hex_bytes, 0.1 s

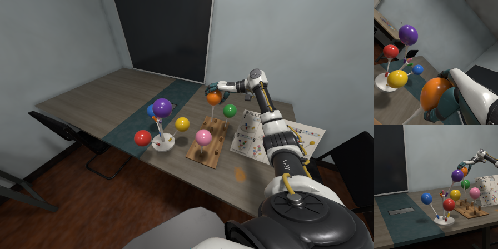R 156 388 624, -44 86 26, -83 -50 23, 81, tips 14 -1 124, 21 94 125, 4 97 125, -13 93 121, -27 92 108. Base. Camera 750, 0 69 72, 100 0 0

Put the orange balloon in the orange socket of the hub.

83992781383B8087E34F6800800800800800800800800800800800800800800800800800800
